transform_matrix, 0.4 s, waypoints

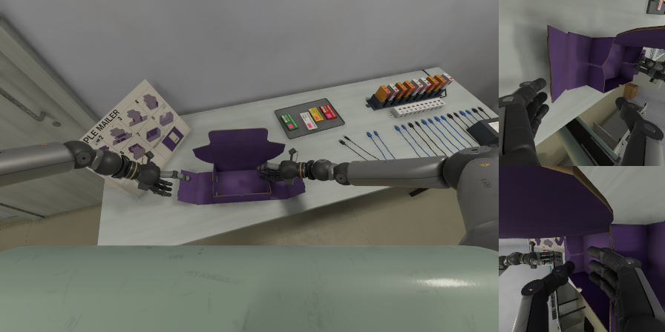R 498 -51 104, 22 89 -41, 7 -43 -90, 20, tips 0 -20 145, 23 17 147, 0 18 146, -23 18 147. L 428 276 124, 5 -64 -77, 6 -76 64, 107, tips 0 63 145, 23 -62 147, 0 -62 147, -23 -61 147. Base. Head 0 60. Camera 117 1 802, 50 0 -87, 0 -100 0
right matrix: 0.974 0.069 0.217 0.498 -0.167 -0.431 0.887 -0.051 0.154 -0.900 -0.408 0.104; gripper: 0.020; thumb: 0.000 -0.020 0.145; index: 0.023 0.017 0.147; middle: 0.000 0.018 0.146; ring: -0.023 0.018 0.147
left matrix: 0.997 0.058 0.053 0.428 0.078 -0.763 -0.642 0.276 0.003 0.644 -0.765 0.124; gripper: 0.107; thumb: 0.000 0.063 0.145; index: 0.023 -0.062 0.147; middle: 0.000 -0.062 0.147; ring: -0.023 -0.061 0.147
base: 0.000 0.000 0.000
head: 0.000 1.048

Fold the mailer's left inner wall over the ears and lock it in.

right matrix: 0.977 0.049 0.206 0.497 -0.167 -0.420 0.892 -0.053 0.131 -0.906 -0.403 0.093; index: 0.023 0.044 0.150; middle: 0.000 0.018 0.147; ring: -0.023 0.020 0.147
left matrix: 0.997 0.063 0.046 0.433 0.077 -0.761 -0.644 0.264 -0.006 0.646 -0.763 0.071; gripper: 0.108; thumb: 0.000 0.064 0.145; index: 0.023 -0.062 0.146; middle: 0.000 -0.061 0.147
head: 0.003 1.046
